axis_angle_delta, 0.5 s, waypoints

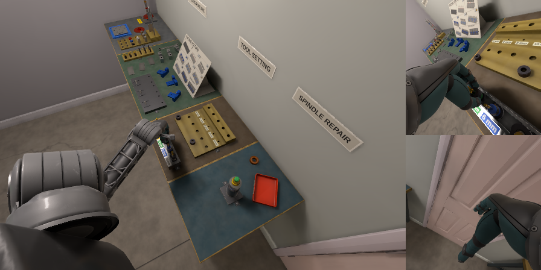R 345 -400 485, 0 0 -100, 100 0 0, 96, tips 15 -12 123, 21 106 124, 4 106 125, -13 107 122. L 247 561 68, 1 0 -100, -45 -90 0, 22, tips 15 -27 124, 24 -63 126, 7 -64 126, -10 -40 66. Base. Head 63 56. Camera 192 64 782, 25 50 -83, 89 -45 0

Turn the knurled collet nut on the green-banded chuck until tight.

right position: 0.0 0.0 0.0; rotation: -0.13 0.87 0.47 0.1
left position: 0.0 -0.1 -0.1; rotation: 0.34 0.88 -0.32 0.3; gripper: 0.4; thumb: 0.1 -1.9 -0.5; index: -0.1 0.8 -0.2; middle: -0.1 0.9 -0.4; ring: 0.0 0.0 -0.5
base: 0.0 0.0 0.0
